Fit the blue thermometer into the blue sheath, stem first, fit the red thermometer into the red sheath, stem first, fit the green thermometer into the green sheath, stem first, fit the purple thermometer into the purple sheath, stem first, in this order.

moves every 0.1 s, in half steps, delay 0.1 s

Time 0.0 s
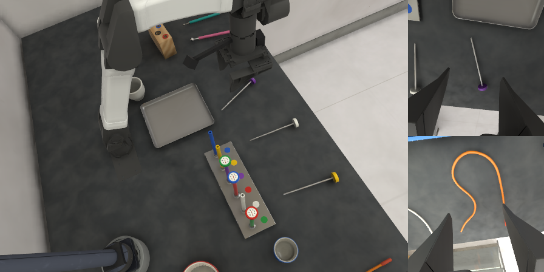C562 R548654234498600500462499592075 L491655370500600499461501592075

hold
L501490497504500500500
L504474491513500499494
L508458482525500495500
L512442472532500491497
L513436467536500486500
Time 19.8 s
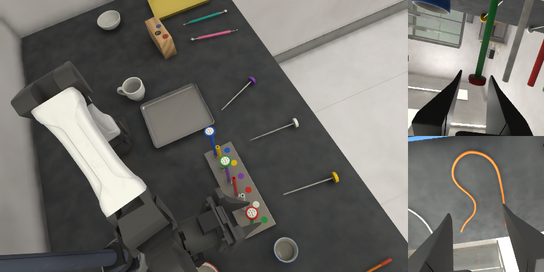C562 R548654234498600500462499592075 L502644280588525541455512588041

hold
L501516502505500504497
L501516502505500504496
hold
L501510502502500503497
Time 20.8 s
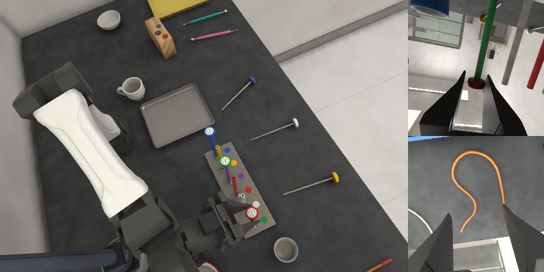C562 R548654234498600500462499592075 L502645280588525541455511589028

L501510502502500503497
hold
L500510500501500502497
hold
hold
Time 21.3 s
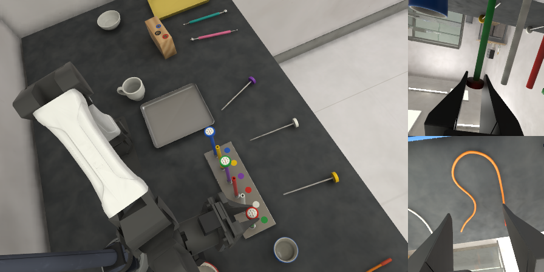C562 R548654234498600500462499592075 L502645280587525542455511589024

L501496502501500502496
L502470503500500500508
L502442503
L499418503
L499404503
L500400504
L500404504
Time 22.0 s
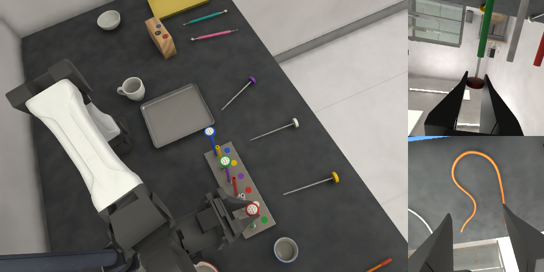C562 R548654234498600500462499592075 L502634280587525542455509589024

L502412503497500499500
L502412503498500501500
L503412501
L498420508
L491438524500500500500
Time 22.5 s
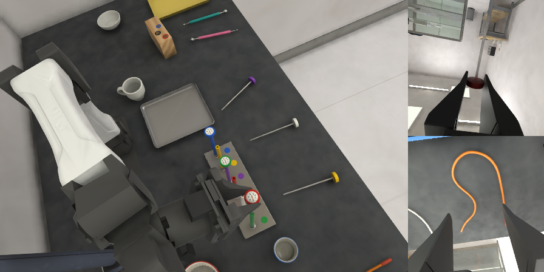C562 R548654234498600500462499592075 L503613281587525541455511589024

L480464546
L470484572
L465496584497500499500
L470504577
L479514551
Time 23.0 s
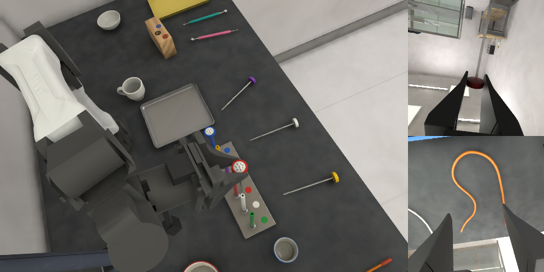C562 R548654234498600500462499592075 L498606292587525542455510589024

L489528525
L496528509
L500516504
L499502503
hold
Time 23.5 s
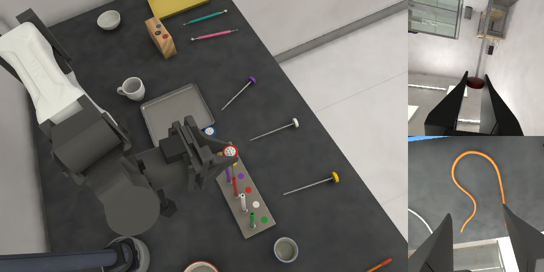C562 R548654234498600500462499592075 L495611298587525542455510589024

hold
L495500507499500498500
L492504507
L495506507499498498500
L498504504
L498502504
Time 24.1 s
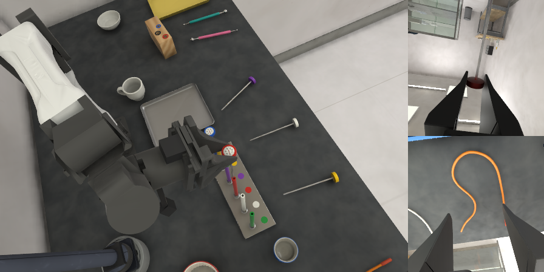C562 R548654234498600500462499592075 L494612299587526541455510589024

hold
hold
hold
L499508503
L498516501502498499500
L497518502
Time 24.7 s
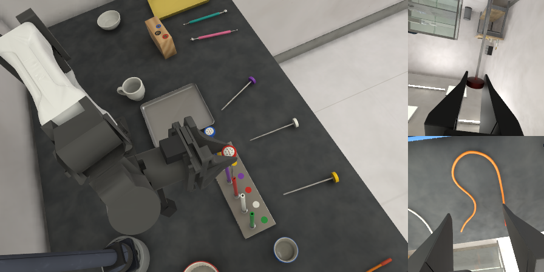C562 R548654234498600500462499592075 L494613299587526542455510589024

L497516502501500497500
L497514502501500497500
hold
hold
L496512500
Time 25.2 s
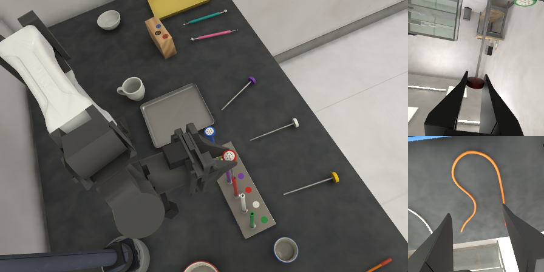C562 R548654234498600500462499592075 L494617299587525542455510589024

L493530499499500498500
L494546501
L498554501
L500568500500500500500
L500582500501500502500
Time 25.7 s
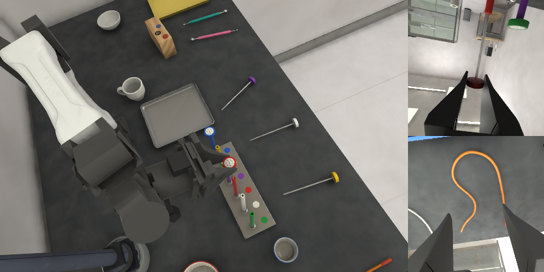C562 R548654234498600500462499592075 L494625298587525542455510589025

L500588500503502505500
L500588500
L500574500
L498558501
L498544501503502505500
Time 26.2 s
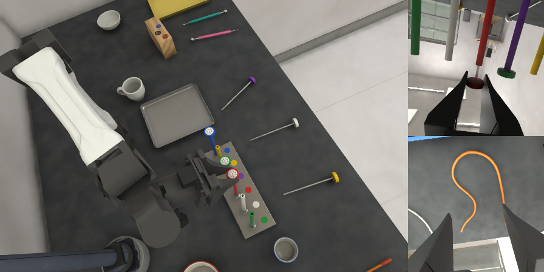C562 R548654234498600500462499592075 L494641299587525542454510588025

L499538503
L499530503
hold
hold
L497522502503502505511
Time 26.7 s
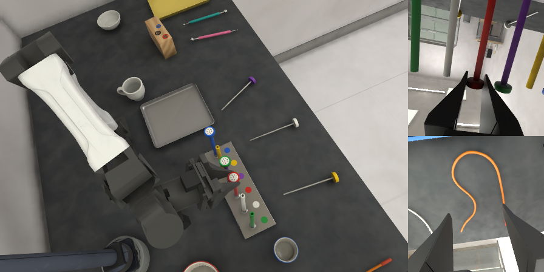C562 R548654234498600500462499592075 L494645299587525542455510589024

hold
hold
L500516500503500505500
hold
hold
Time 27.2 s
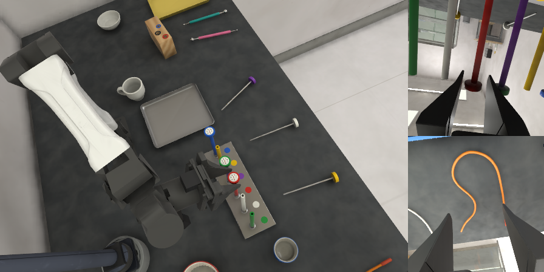C562 R548654234498600500462499592075 L494647299587525542455509589035

hold
L490478494500500500500
L479452491499500498500
L474436491496502500500
L473432497491504505500
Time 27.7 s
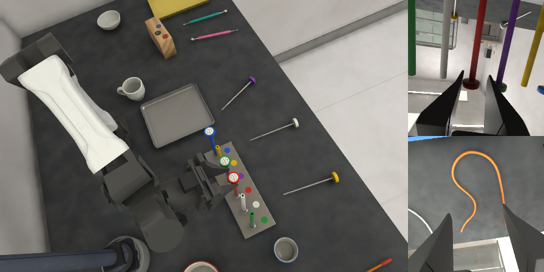C562 R548654234498600500462499592075 L492645298587526543454506589035

L477436516487508514500
L478444533487512521500
L474458543487518526500
L470472545486522528500
L471480535484526525500
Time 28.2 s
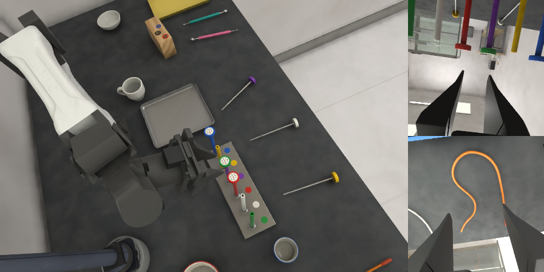C562 R548654234498600500462499592075 L486633303585540533461507592035

L474486526485530518500
L479498519487534514500
L484508512489538509500
L492512502492538502500
L497512499493538495500
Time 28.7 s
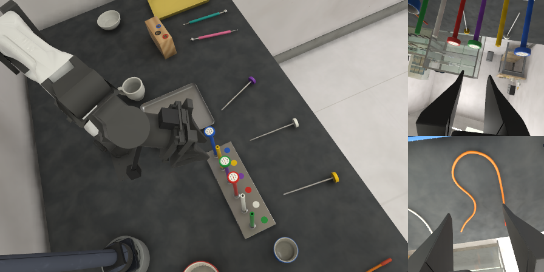C562 R548654234498600500462499592075 L481630309584554505485514598035

L504514495494538490500
L509514495498536485500
L515516494501536481500
L517518497501534477500
L516520500504530475500
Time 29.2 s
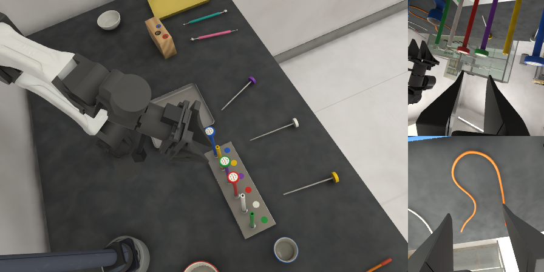C562 R548654234498600500462499592075 L483633308585546477518516597035

L516520500506526474500
L514516501506520478500
L510514501505516484500
L504508502501510490500
L501504502
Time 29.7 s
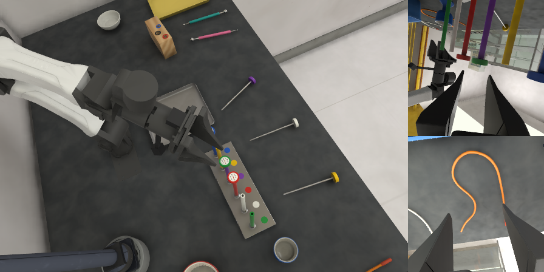C562 R548654234498600500462499592075 L486637308586532461539508592035

hold
hold
L506516499
L513528495
L515534494
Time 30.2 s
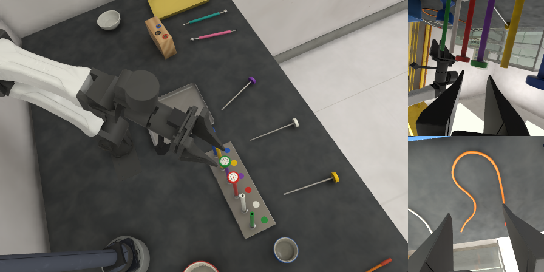C562 R548654234498600500462499592075 L487638308586530460540507591035

L512530493
L509526495
L508524498
L503520498
L501514497
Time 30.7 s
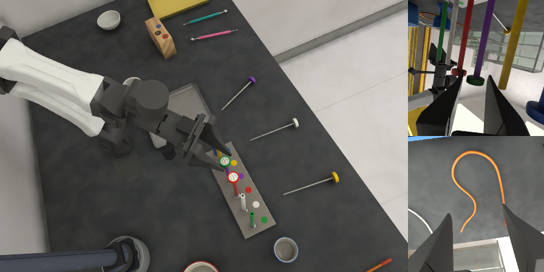C562 R548654234498600500462499592075 L490643307586530459540507591035

hold
hold
L500508500501500502497
L500508500501500502496
hold
L500506500501500502497
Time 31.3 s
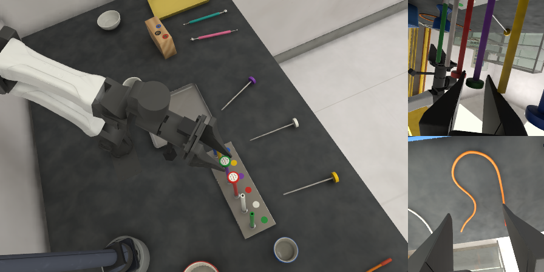C562 R548654234498600500462499592075 L490644307586530460540507591031

hold
L500506500500500500497
hold
L499506498501500502497
hold
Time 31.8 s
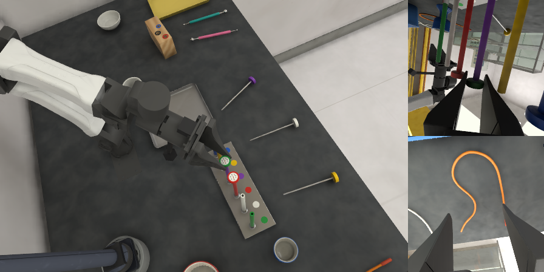C562 R548654234498600500462499592075 L490644307586530459540507591025

L498506501501500502500
L500494500500500500500
L501470497
L501444497499500498500
L499420498
L499414498498500497500
L501416497498500501500
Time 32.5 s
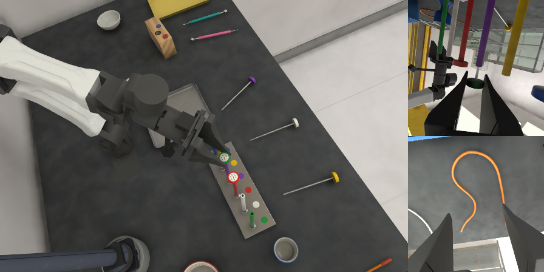C562 R548654234498600500462499592075 L490637306586531459540507591025

L501416497
L501416497
L500418496
L499420494
L503424489
